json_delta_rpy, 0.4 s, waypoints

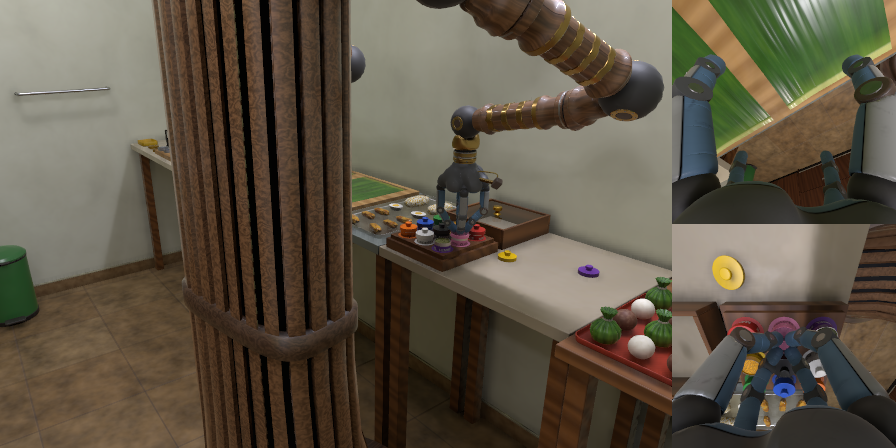R 522 -38 89, 0 0 -100, -57 82 0, 11, tips 0 -15 178, 15 0 178, 0 15 178, -15 0 178. L 617 737 163, 0 0 -100, 0 -100 0, 195, tips 0 110 179, 110 0 179, 0 -110 179, -110 0 179. Base. Camera -667 -751 581, 67 67 -34, 70 -71 -2

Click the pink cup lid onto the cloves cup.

{"right": {"position": {"x": -0.5, "y": 0.5, "z": -17.0}, "rotation": {"roll": -0.1, "pitch": -0.2, "yaw": -0.1}, "grip": 0.00, "thumb": {"thumb_x": 0.0, "thumb_y": 12.9, "thumb_z": -7.4}, "index": {"index_x": -19.2, "index_y": -0.3, "index_z": -11.4}, "middle": {"middle_x": 0.2, "middle_y": -18.4, "middle_z": -11.4}, "ring": {"ring_x": 19.2, "ring_y": 0.0, "ring_z": -11.4}}, "left": {"position": {"x": 0.0, "y": 0.0, "z": -0.1}, "rotation": {"roll": 0.1, "pitch": -0.1, "yaw": 0.0}}, "base": {"forward": -0.7, "left": 0.8, "turn_left": 0.0}}
